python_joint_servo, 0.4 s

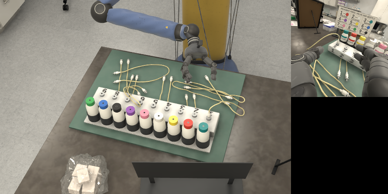R joints 56 38 -93 118 51 -59 117, 839 -27 150, 96 19 -21, 23 -95 19, 96, tips 0 -60 177, 15 58 178, -15 59 178. Torso joints 780. Base. Camera 2120 -38 1548, -63 -13 -77, -10 99 -8
arm.servo_j([0.978, 0.657, -1.624, 2.065, 0.898, -1.032, 2.040])
arm.gripper.move(0.096)
arm.move_thumb(0.000, -0.060, 0.177)
arm.move_index(0.015, 0.058, 0.178)
arm.move_middle(-0.015, 0.059, 0.178)
torso.move(0.780)
base.move(0.000, 0.000, 0.000)

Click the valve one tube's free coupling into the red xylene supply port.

arm.servo_j([1.111, 0.757, -1.624, 2.130, 0.296, -1.084, 2.070])
arm.gripper.move(0.070)
arm.move_thumb(0.000, -0.051, 0.177)
arm.move_index(0.015, 0.039, 0.167)
arm.move_middle(-0.015, 0.039, 0.167)
